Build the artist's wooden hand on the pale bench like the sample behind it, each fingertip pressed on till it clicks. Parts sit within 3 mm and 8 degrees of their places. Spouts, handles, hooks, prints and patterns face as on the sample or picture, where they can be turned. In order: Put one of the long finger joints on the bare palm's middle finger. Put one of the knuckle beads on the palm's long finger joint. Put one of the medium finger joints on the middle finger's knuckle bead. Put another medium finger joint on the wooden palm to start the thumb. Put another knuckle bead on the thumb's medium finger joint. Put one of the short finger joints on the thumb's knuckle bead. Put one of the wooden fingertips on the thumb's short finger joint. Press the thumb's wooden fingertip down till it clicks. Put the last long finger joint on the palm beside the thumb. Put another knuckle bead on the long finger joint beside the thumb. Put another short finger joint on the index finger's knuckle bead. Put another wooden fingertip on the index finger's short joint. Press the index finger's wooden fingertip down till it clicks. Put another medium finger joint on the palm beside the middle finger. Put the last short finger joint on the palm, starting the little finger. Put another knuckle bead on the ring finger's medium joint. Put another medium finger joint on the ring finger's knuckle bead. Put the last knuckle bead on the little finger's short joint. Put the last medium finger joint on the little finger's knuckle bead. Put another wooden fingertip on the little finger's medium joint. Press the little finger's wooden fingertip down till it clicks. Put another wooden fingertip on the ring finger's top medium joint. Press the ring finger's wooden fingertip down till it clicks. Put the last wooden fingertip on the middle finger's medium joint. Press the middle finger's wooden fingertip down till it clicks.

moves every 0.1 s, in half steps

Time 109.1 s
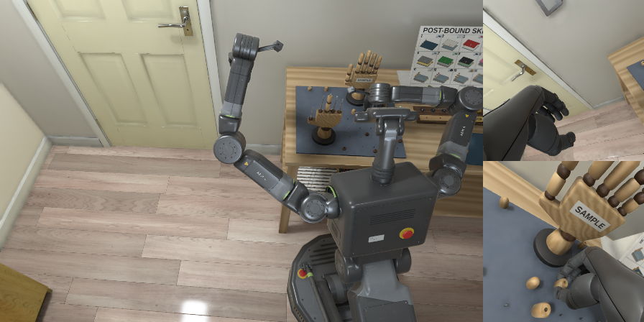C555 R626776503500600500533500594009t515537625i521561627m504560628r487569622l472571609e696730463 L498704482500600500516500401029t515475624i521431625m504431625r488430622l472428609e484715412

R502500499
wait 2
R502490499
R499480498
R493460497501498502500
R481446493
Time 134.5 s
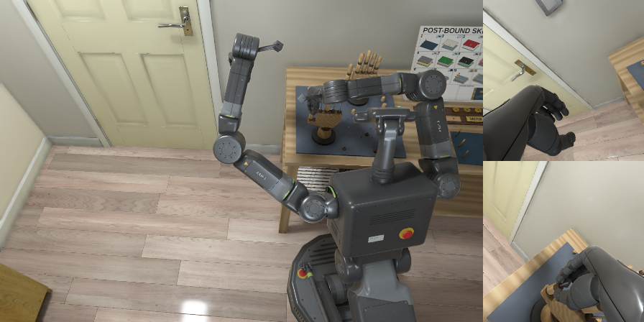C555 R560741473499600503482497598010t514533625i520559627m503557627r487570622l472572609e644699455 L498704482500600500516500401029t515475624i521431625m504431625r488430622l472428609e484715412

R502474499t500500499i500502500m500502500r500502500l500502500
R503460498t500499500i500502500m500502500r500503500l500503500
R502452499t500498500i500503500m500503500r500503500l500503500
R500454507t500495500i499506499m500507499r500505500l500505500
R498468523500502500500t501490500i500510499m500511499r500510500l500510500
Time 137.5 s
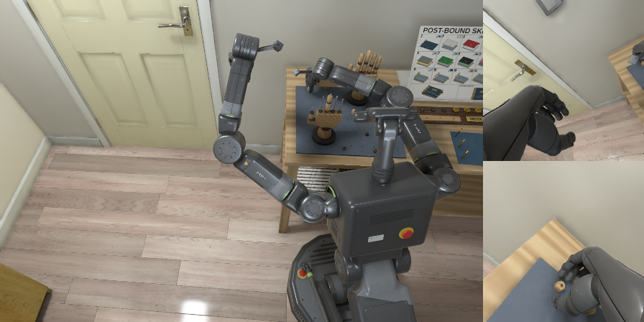C555 R570777540500600500498500600029t515525625i521569626m504569625r487569622l472572609e637734471 L498704482500600500516500401029t515475624i521431625m504431625r488430622l472428609e484715412

hold
hold
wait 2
Rt501508500i500496500m500496501
Ri501496500
Rt501509500i501496500m500496501
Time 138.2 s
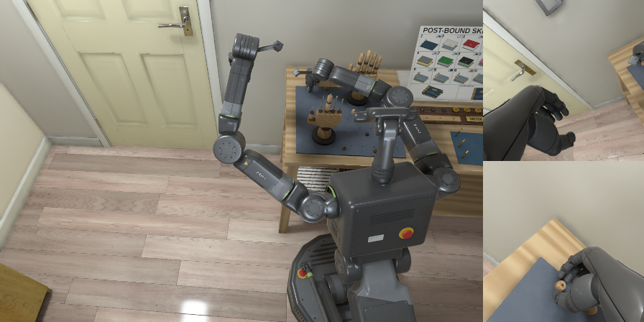C555 R570778540500600500498500600019t516531625i521565626m504566626r487569622l472572609e637734471 L498704482500600500516500401029t515475624i521431625m504431625r488430622l472428609e484715412

Rt500506500i500496500m500496501
Rt500504500i500496500m500496500
Ri500496500m500495499
Rt500502500i500496500m500494499
Rt500504499
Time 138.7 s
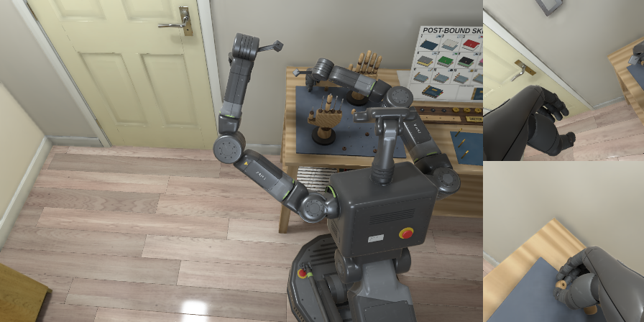C555 R570778540500600500498500600011t516535625i522561626m504561627r487569622l472572609e637734471 L498704482500600500516500401029t515475624i521431625m504431625r488430622l472428609e484715412

Rt499505498i499496500
hold
Rt498505498i499496499
Rt499508498i499494499
Rt499511497
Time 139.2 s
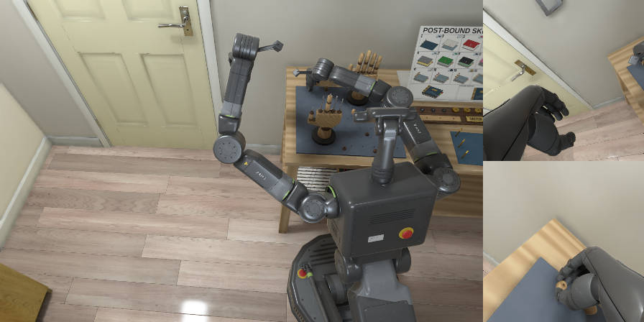C555 R570778540500600500498500600010t515535625i521559627m503560627r487569622l472572609e637734471 L498704482500600500516500401029t515475624i521431625m504431625r488430622l472428609e484715412

hold
hold
Rt499502500
Rt499503500
Rt500505499
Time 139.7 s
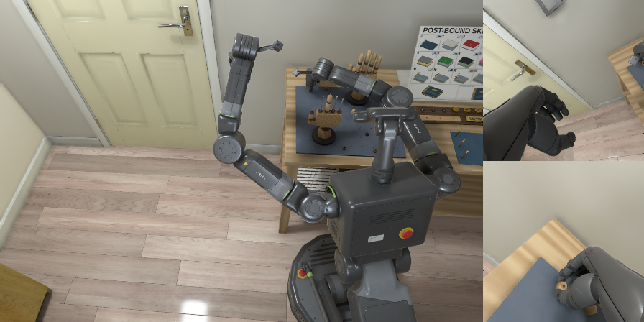C555 R570778540500600500498500600010t513533625i520557627m503560627r487569622l472572609e637734471 L498704482500600500516500401029t515475624i521431625m504431625r488430622l472428609e484715412

Rt500507498i500497499
hold
hold
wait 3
Rt499492500i500504501m500504500
Rt499493499i499504500
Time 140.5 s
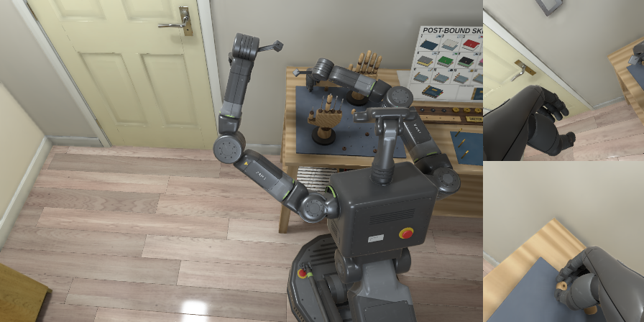C555 R570778540500600500498500600010t513534625i521557627m503560627r487569622l472572609e637734471 L498704482500600500516500401029t515475624i521431625m504431625r488430622l472428609e484715412

Rt500493499
Rt499493499i500504500m500504499
Rt499496500m500504499
Rt499499500i501504500m500504499
Ri501504500
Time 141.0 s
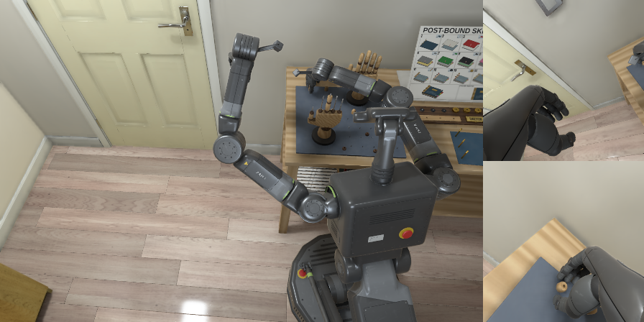C555 R570778540500600500498500600027t512524624i520564627m503567626r487569622l472572609e637734471 L498704482500600500516500401029t515475624i521431625m504431625r488430622l472428609e484715412

Rt500502500m501501499
Ri500504500
Ri500504500
Ri500504500
hold
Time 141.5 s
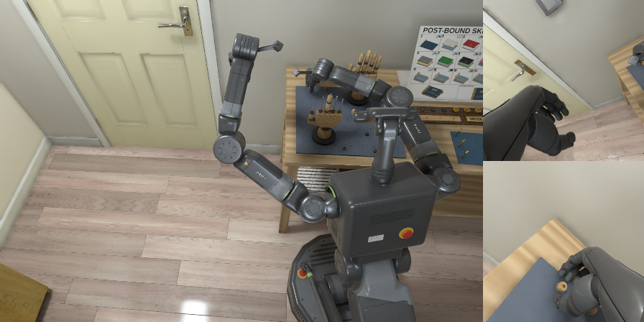C555 R570778540500600500498500600029t511525624i521570627m504568625r487569622l472572609e637734471 L498704482500600500516500401029t515475624i521431625m504431625r488430622l472428609e484715412

Rt504499500i500499498
R505498497
R509498496
hold
hold
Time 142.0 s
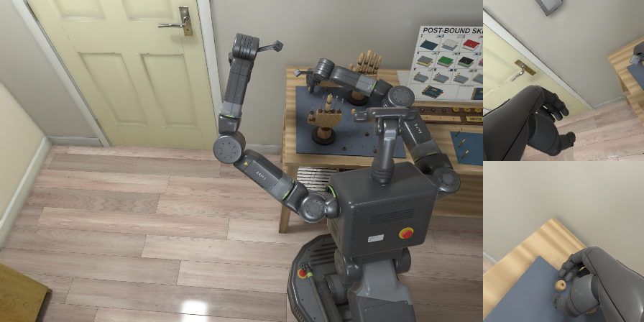C555 R571778540500600500498500600029t515525624i521569625m504568625r487569622l472572609e639734471 L498704482500600500516500401029t515475624i521431625m504431625r488430622l472428609e484715412

hold
Rt500507500i500496500m500496500
Rt500507501i501496501m499496501
Rt500507501m499496501
Rt501508500i500496500m500496501
Rt501506499i500496500m500496500
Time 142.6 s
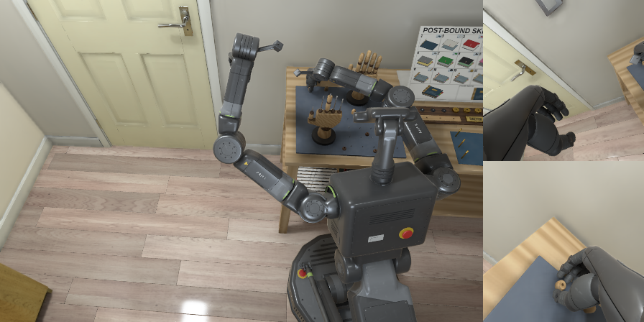C555 R571778540500600500498500600016t516533625i522565626m504564626r487569622l472572609e639734471 L498704482500600500516500401029t515475624i521431625m504431625r488430622l472428609e484715412

Ri500496500m500495500
Ri500496500m500495500
Rt500504499m500495500
Rt499506499i499496500m501494499
Rt499509498m501495498
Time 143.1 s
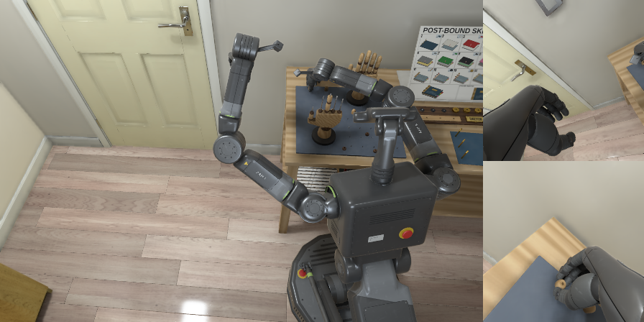C555 R571778540500600500498500600010t516535625i522561626m504559627r487569622l472572609e639734471 L498704482500600500516500401029t515475624i521431625m504431625r488430622l472428609e484715412

Rt499510497
Ri499495499
hold
hold
hold
hold
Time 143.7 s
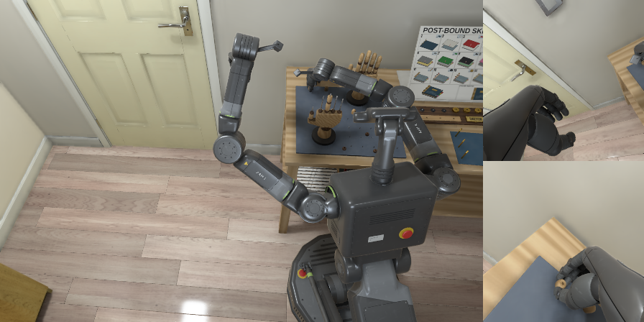C555 R571778540500600500498500600009t515536625i521561627m504559627r487569622l472572609e638734471 L498704482500600500516500401029t515475624i521431625m504431625r488430622l472428609e484715412

hold
hold
R503498498
hold
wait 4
R503490498
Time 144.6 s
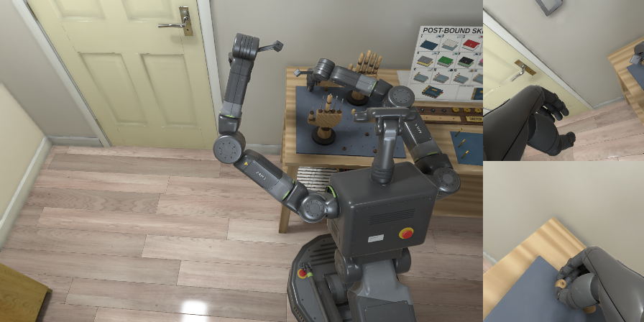C555 R571778540500600500498500600009t515536625i521561627m504559627r487569622l472572609e639734471 L498704482500600500516500401029t515475624i521431625m504431625r488430622l472428609e484715412

R502478496
R501460490
R499444477
R493432452
R488428429
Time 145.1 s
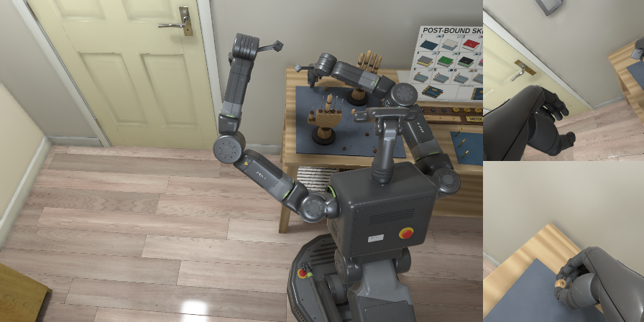C555 R570767535500600500498500600009t515536625i521561627m504559627r487569622l472572609e639728470 L498704482500600500516500401029t515475624i521431625m504431625r488430622l472428609e484715412

R484430413
R484432408
R483434407498498501500
R480434406
R481432408
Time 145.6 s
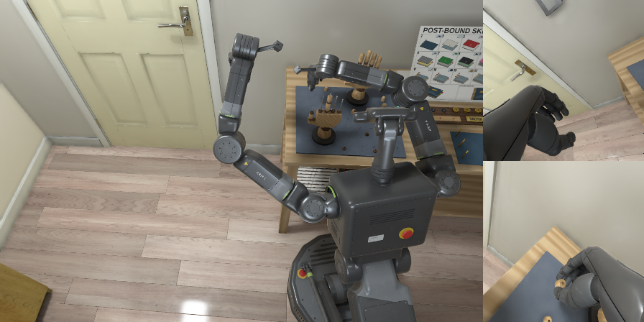C555 R565751513500600500497500600009t515536624i521561627m504559627r487569622l472572609e642717466 L498704482500600500516500401029t515475624i521431625m504431625r488430622l472428609e484715412

R479430409
R481432408e482444461
R484434405500498500500e483442459
R489440402e490446459
R494452402e496450457
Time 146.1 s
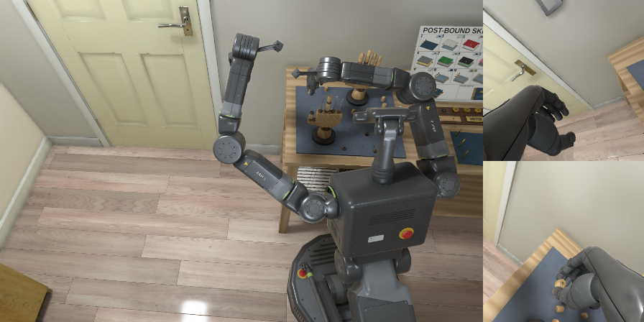C555 R560734489500600501497499600009t515536624i521561627m504559627r487569622l472572609e639703456 L498704482500600500516500401029t515475624i521431625m504431625r488430622l472428609e484715412

R501464409500498500500e501454461
R504480421e502470473
R505496449
R504508473
R503506491
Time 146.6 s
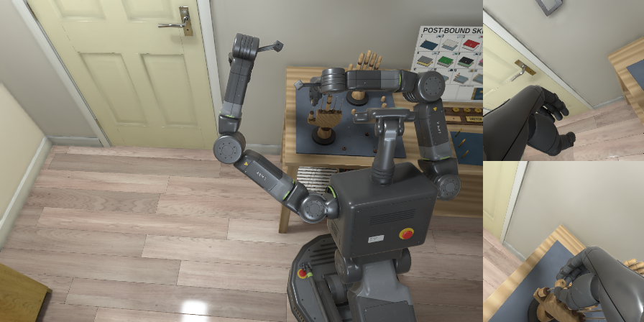C555 R560730473500600501496499600009t515536624i521561627m504559627r487569622l472572609e640696450 L498704482500600500516500401029t515475624i521431625m504431625r488430622l472428609e484715412

R502502496
hold
hold
R503502498504500500500
R504508495510500501500
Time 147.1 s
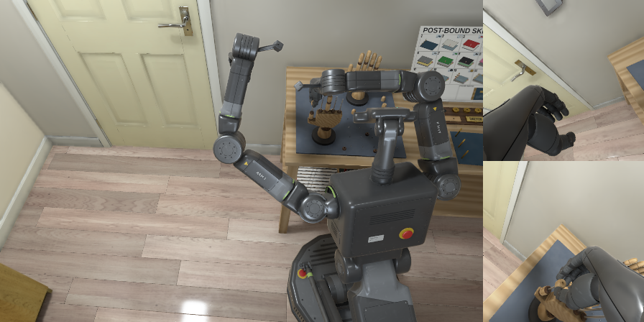C555 R560731472500600501496499600009t515536624i521561627m504559627r487569622l472572609e640696451 L498704482500600500516500401029t515475624i521431625m504431625r488430622l472428609e484715412

R504510495
R503508498
R503508501
R502508499
R503506498
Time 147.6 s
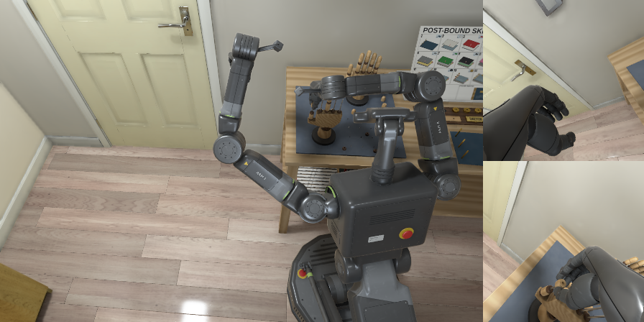C555 R560734472499600505496495600009t515536624i521561627m504559627r487569622l472572609e641696451 L498704482500600500516500401029t515475624i521431625m504431625r488430622l472428609e484715412

hold
hold
hold
R501510497
R501520497
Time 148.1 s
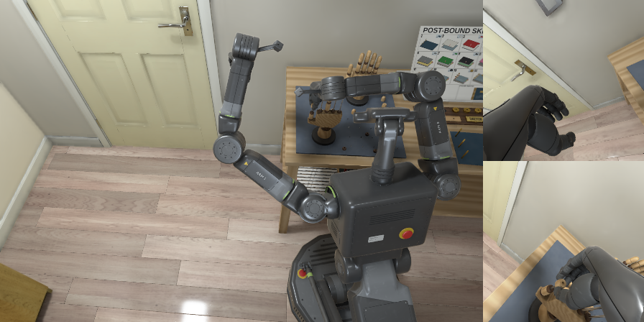C555 R560735472499600505496495600009t515536624i521561627m504559627r487569622l472572609e641696451 L498704482500600500516500401029t515475624i521431625m504431625r488430622l472428609e484715412

R503528498
R503526498
R503516498
hold
hold
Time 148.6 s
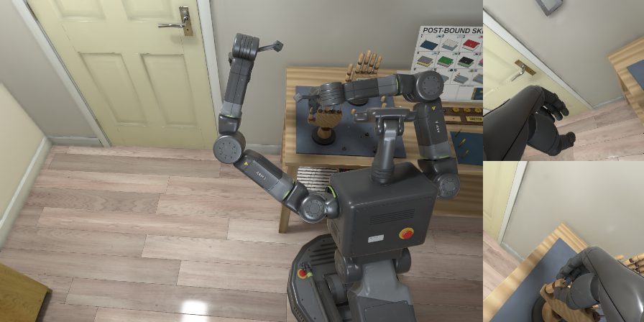C555 R560741472499600505496495600009t515536624i521562627m504559627r487569622l472572609e641698453 L498704482500600500516500401029t515475624i521431625m504431625r488430622l472428609e484715412

hold
hold
hold
hold
hold
hold
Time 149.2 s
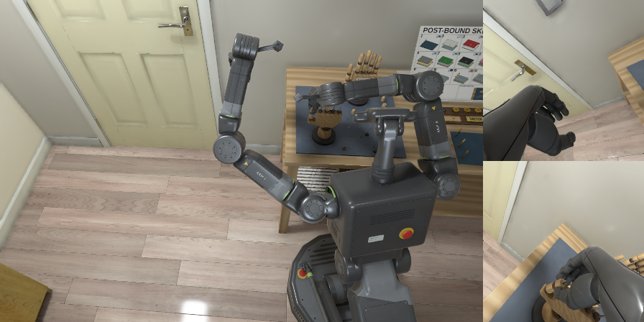C555 R560741472500600505496495600009t515536624i521562627m504559627r487569622l472572609e641698453 L498704482500600500516500401029t515475624i521431625m504431625r488430622l472428609e484715412

hold
hold
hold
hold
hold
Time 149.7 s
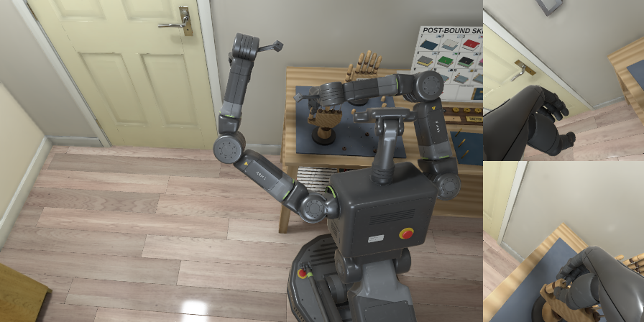C555 R560741472500600505496495600009t515536624i521562627m504559627r487569622l472572609e641698453 L498704482500600500516500401029t515475624i521431625m504431625r488430622l472428609e484715412

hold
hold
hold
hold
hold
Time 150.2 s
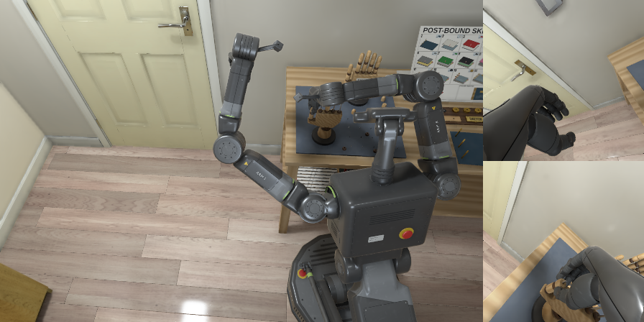C555 R560741472500600505496495600009t515536624i521562627m504559627r487569622l472572609e641698453 L498704482500600500516500401029t515475624i521431625m504431625r488430622l472428609e484715412

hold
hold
Rt499500500i500496499m500497499
R502496499t499500500i500499500m500499500
R502488499t500499500i500501500m500501500r500501500l500501500
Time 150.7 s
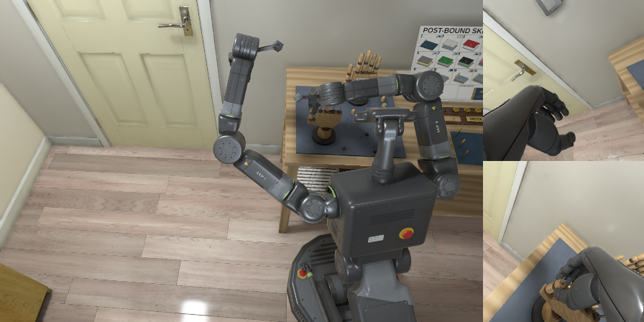C555 R560741472500600505496495600011t515534625i521562627m504558627r487569622l472572609e641698453 L498704482500600500516500401029t515475624i521431625m504431625r488430622l472428609e484715412

R502478496i500502500m500502500r500502500l500502500
R502466496t500499500i500503500m500503500r500503500l500503500
R502458499t500498500i500503500m500503500r500503500l500503500
R502456511500502500500t500493500i499507499m500508499r500507500l500507500
R503464524500508500500t500491500m500509499r500508500l501508500
